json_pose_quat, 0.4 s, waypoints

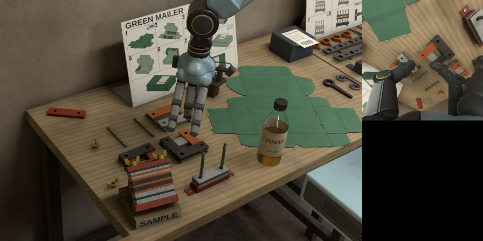R 596 230 109, 1 1 -100, -68 73 0, 36, tips 0 -31 176, 30 124 157, 0 29 178, -30 125 157. Base. Camera -395 1070 1030, 62 -51 -60, -58 -81 8
{"arm": {"position": [0.596, 0.230, 0.109], "rotation": [0.008, -0.365, 0.931, 0.005], "gripper": 0.036, "thumb": [0.000, -0.031, 0.176], "index": [0.030, 0.124, 0.157], "middle": [0.000, 0.029, 0.178], "ring": [-0.030, 0.125, 0.157]}, "base": [0.000, 0.000, 0.000]}

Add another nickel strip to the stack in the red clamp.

{"arm": {"position": [0.661, 0.223, 0.079], "rotation": [0.033, -0.584, 0.811, 0.020], "gripper": 0.037, "middle": [0.000, 0.028, 0.178], "ring": [-0.030, 0.124, 0.158]}}
